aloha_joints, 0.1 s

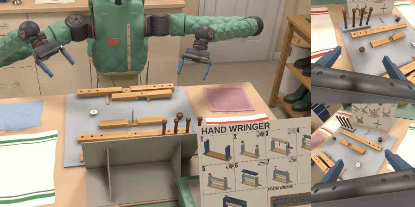R joints 69 63 -37 117 -86 70 9, 731 -290 267, 55 60 -58, 70 -71 -7, 110. L joints 106 72 -88 125 -98 55 29, 722 283 195, 66 -40 -64, -51 -86 0, 110. Torso joints 500. Base. Camera 2182 -135 1060, -81 14 -56, 15 99 3
[1.851, 1.252, -1.537, 2.185, -1.716, 0.964, 0.509, 1.00, 1.212, 1.099, -0.647, 2.043, -1.505, 1.228, 0.150, 1.00, 0.500, 0.000, 0.000, 0.000]

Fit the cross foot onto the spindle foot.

[1.851, 1.252, -1.537, 2.185, -1.716, 0.964, 0.509, 1.00, 1.270, 1.113, -0.730, 2.058, -1.529, 1.197, 0.183, 1.00, 0.501, 0.000, 0.000, 0.000]
